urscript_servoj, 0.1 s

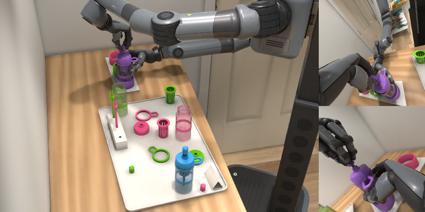R joints 12 -4 -29 77 25 -11 58, 618 109 89, 25 93 -26, 97 -26 0, 50, tips 17 14 124, 27 81 125, 6 80 125, -14 43 57. L joints 75 42 -70 61 126 -81 -84, 620 115 192, -4 -4 -100, 37 93 -5, 9, tips 17 -34 123, 25 -60 124, 6 -59 124, -14 -43 56. Torso joints 768. Camera -85 1511 1183, 28 -72 -64, -93 -37 0
servoj([0.2019, -0.0702, -0.5142, 1.3457, 0.4276, -0.1935, 1.0150]) # right
rq_move(121) # right
set_thumb([0.017, 0.014, 0.124]) # right
set_index([0.027, 0.081, 0.125]) # right
set_middle([0.006, 0.080, 0.125]) # right
set_ring([-0.014, 0.043, 0.057]) # right
servoj([1.3124, 0.7390, -1.2243, 1.0588, 2.2041, -1.4074, -1.4588]) # left
rq_move(231) # left
set_thumb([0.017, -0.034, 0.123]) # left
set_index([0.025, -0.060, 0.124]) # left
set_middle([0.006, -0.059, 0.124]) # left
set_ring([-0.014, -0.043, 0.056]) # left
set_torso([0.768])

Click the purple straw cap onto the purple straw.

servoj([0.2032, -0.0698, -0.5152, 1.3441, 0.4298, -0.1906, 1.0149]) # right
rq_move(160) # right
set_thumb([0.019, 0.044, 0.118]) # right
set_index([0.027, 0.065, 0.123]) # right
set_middle([0.005, 0.066, 0.122]) # right
set_ring([-0.013, 0.043, 0.057]) # right
servoj([1.3142, 0.7409, -1.2215, 1.0614, 2.2040, -1.4121, -1.4543]) # left
rq_move(255) # left
set_thumb([0.017, -0.039, 0.122]) # left
set_index([0.025, -0.057, 0.123]) # left
set_middle([0.006, -0.056, 0.123]) # left
